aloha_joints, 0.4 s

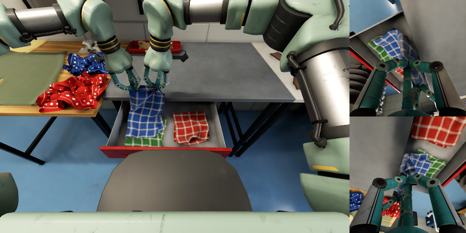R joints 112 6 -103 82 -92 87 59, 512 71 878, 5 17 -98, -97 23 -1, 3, tips 0 -11 144, 8 3 142, -8 5 142. L joints 111 39 -103 97 -98 96 34, 514 169 867, 1 -17 -99, 99 13 -1, 4, tips 0 11 143, 8 -4 142, -8 -6 142. Torso joints 173. Base. Head 0 52. Camera 101 1 1202, 62 0 -79, 0 -100 0
[1.938, 0.677, -1.797, 1.690, -1.713, 1.671, 0.596, 0.03, 0.000, 0.011, 0.143, 0.008, -0.004, 0.142, -0.008, -0.006, 0.142, 1.957, 0.106, -1.789, 1.424, -1.609, 1.527, 1.034, 0.02, 0.000, -0.011, 0.144, 0.008, 0.003, 0.142, -0.008, 0.005, 0.142, 0.173, 0.000, 0.000, 0.000, -0.001, 0.902]

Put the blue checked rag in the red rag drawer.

[1.884, 0.668, -1.802, 1.668, -1.749, 1.608, 0.614, 0.11, 0.000, -0.009, 0.131, -0.017, 0.009, 0.122, 0.016, 0.009, 0.122, 1.912, 0.101, -1.814, 1.405, -1.645, 1.479, 1.038, 0.12, 0.000, 0.010, 0.130, -0.018, -0.010, 0.122, 0.017, -0.009, 0.122, 0.173, 0.000, 0.000, 0.000, 0.000, 0.900]
